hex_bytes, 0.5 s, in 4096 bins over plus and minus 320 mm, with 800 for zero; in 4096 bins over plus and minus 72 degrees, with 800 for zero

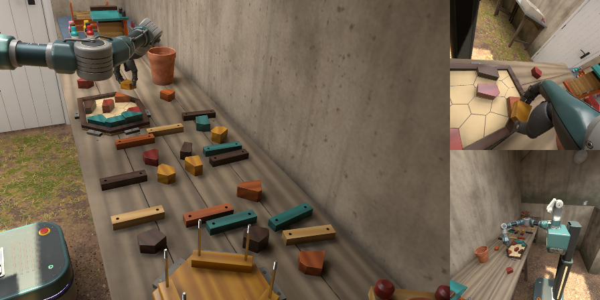R -344 529 1321, 0 100 1, -90 0 43, 40, tips 15 16 124, 24 70 125, 7 73 125, -10 42 56, -22 41 51. Base. Camera 625, 3 52 85, 100 -5 0

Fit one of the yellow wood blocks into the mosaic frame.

8AF959811802802461BD6800800800800800800800800800800800800800800800800800800
